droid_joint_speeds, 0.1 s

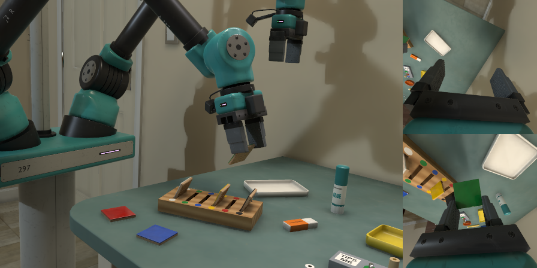R joints -23 49 95 -46 34 69, 714 -12 125, 31 2 -95, 17 98 7, 47. L joints -9 29 86 -21 69 17, 647 280 307, 0 0 -100, 0 100 0, 94. Camera 1065 -679 280, -56 81 -18, 81 58 6

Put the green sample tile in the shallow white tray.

[-0.20, 0.34, -0.67, 0.65, 0.61, 0.16, 0.52, 0.00, 0.00, 0.00, 0.00, 0.00, 0.00, 0.00]
